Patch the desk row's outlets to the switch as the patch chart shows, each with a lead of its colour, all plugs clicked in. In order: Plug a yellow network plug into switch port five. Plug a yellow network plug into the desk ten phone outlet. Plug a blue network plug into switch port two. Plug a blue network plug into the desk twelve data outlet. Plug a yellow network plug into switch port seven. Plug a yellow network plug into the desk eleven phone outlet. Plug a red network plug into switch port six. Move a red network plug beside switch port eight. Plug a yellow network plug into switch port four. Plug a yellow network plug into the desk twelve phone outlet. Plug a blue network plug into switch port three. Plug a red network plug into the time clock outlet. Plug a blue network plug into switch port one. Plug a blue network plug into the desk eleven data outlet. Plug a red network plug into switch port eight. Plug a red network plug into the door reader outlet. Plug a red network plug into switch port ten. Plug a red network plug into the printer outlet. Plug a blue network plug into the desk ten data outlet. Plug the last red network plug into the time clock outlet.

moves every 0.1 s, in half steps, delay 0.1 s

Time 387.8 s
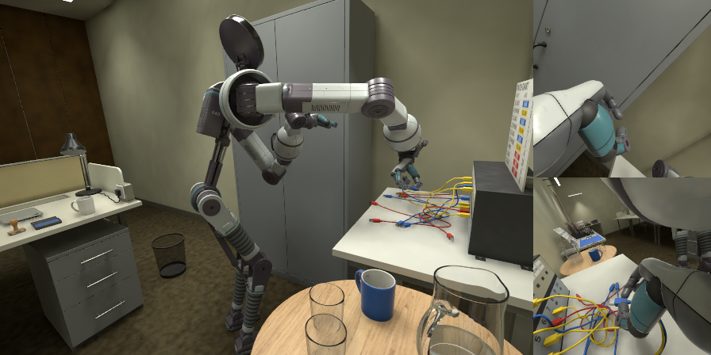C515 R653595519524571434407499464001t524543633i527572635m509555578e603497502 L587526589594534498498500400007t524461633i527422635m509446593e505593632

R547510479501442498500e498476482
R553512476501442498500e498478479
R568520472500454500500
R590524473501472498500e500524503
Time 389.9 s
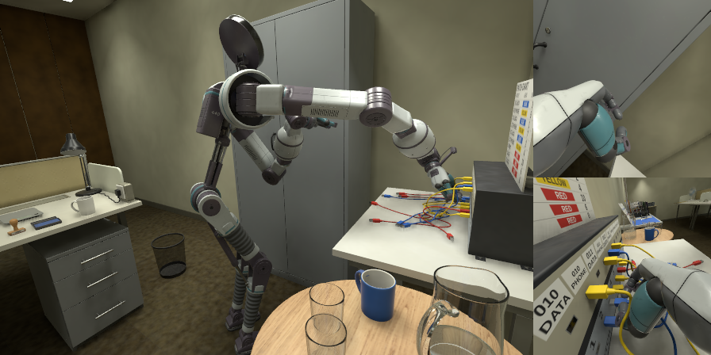C515 R690606505545577454429499429000t523543633i527573635m509555578e602506506 L587526589594534498498500400007t524461633i527422635m509446593e505593632

hold
R500502500
hold
hold
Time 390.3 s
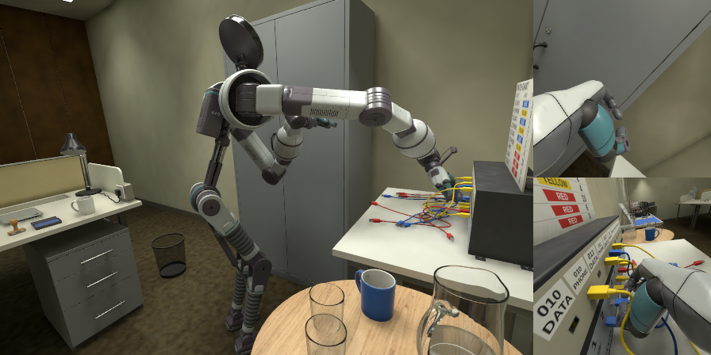C515 R690606505545576454429499429000t523543633i527572635m509555578e602506506 L587526589594534498498500400007t524461633i527422635m509446593e505593632

hold
hold
hold
R500502500
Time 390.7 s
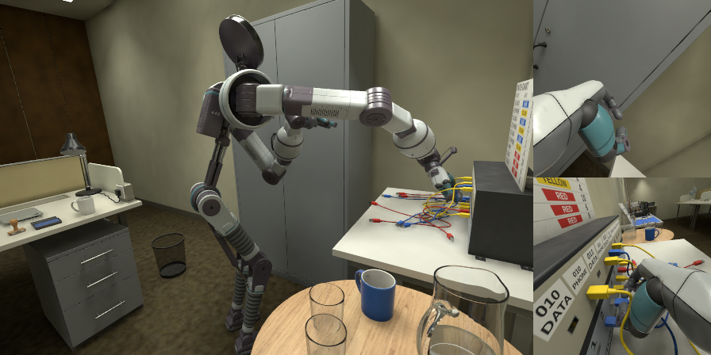C515 R690606505545576454429499429000t523543633i527573635m509555578e602506506 L587526589594534498498500400007t524461633i527422635m509446593e505593632

hold
R500500500504504505500
R500500500506508509500
hold
hold
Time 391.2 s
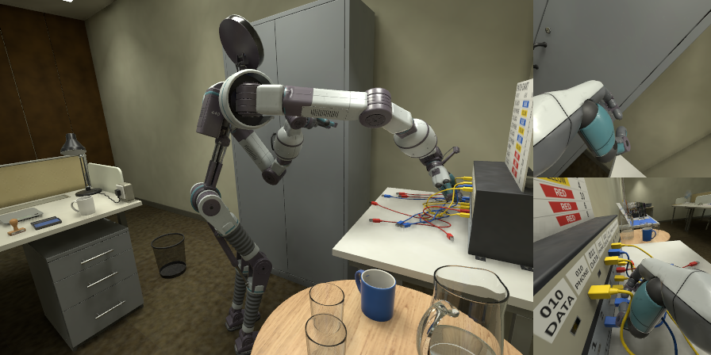C515 R690606505541579454427499432000t523543633i527573635m509555578e602507507 L587527589594534498498500400007t524461633i527422635m509446593e505593632

hold
hold
R503500500504504505500
R506498499506508509500
R508498496
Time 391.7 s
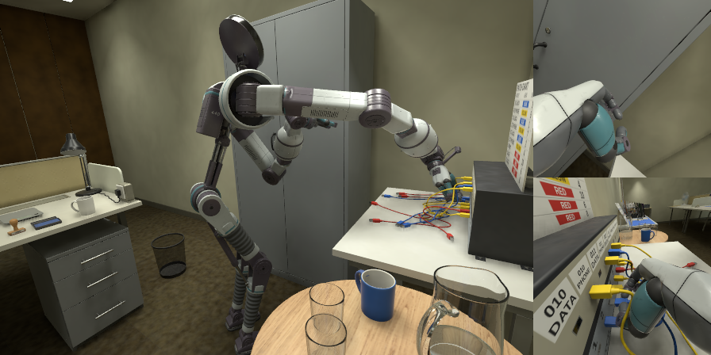C515 R690605505538581455425498433000t523543633i527573635m509555578e602508508 L587526589594534498498500400007t524461633i527422635m509446593e505593632

R511500491
hold
hold
R501502498
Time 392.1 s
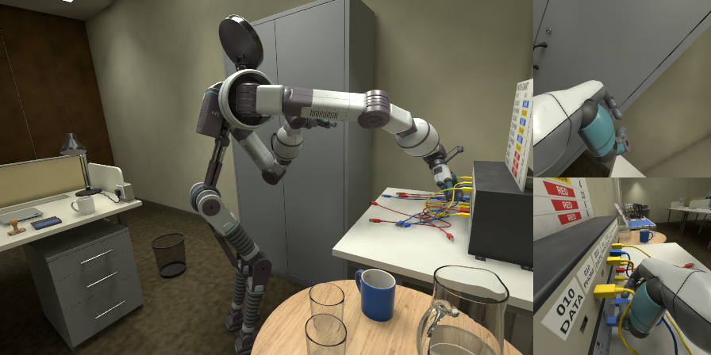C515 R690605505537581455425497433000t522544633i527573635m509555578e603509509 L586526589594534498498500400007t524461633i527422635m509446593e505593632

hold
hold
R501502496
hold
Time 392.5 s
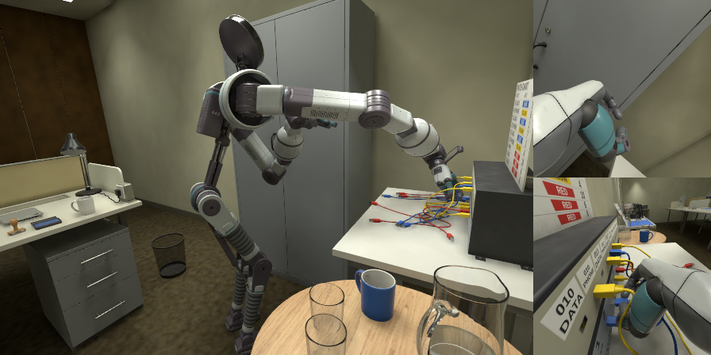C515 R690605505537581455425497434000t523544633i527572635m509555578e603509509 L587526589594534498498500400007t524461633i527422635m509446593e505593632

hold
hold
R501502496
R498502496
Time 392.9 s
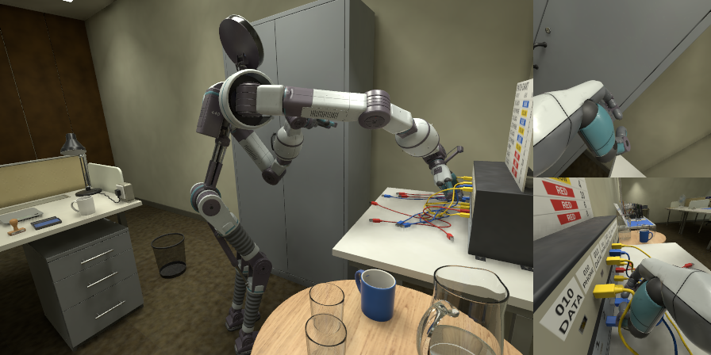C515 R690605505537581455425498434000t523544633i527572635m509555578e603509509 L587526589594534498498500400007t524461633i527422635m509446593e505593632

R495504497498502499500
R493506495495502494500
R495508497492502490500
R498506499492502490500
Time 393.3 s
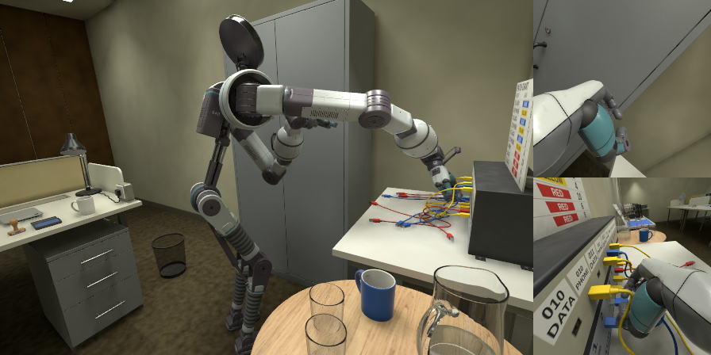C515 R689606505541577452425499434000t523543633i527572635m509555578e602509508 L587526589594534498498500400007t524461633i527422635m509446593e505593632

R498506499
R500504497498500499500
hold
hold
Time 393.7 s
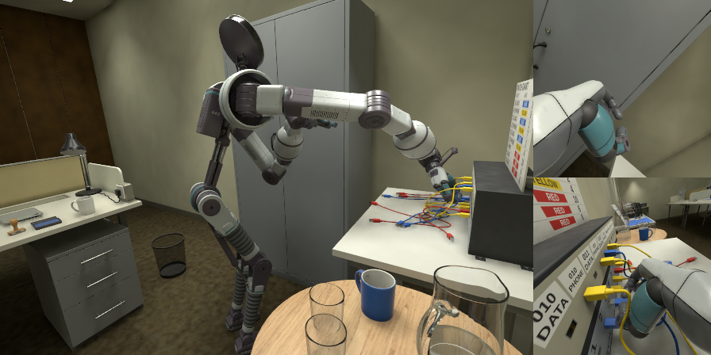C515 R689606505543575450425500434000t523543633i527572635m509555578e602509508 L587527589594534498498500400007t524461633i527422635m509446593e505593632

R501504498502494504500
R502504497504486505500
hold
R498504499500496503500
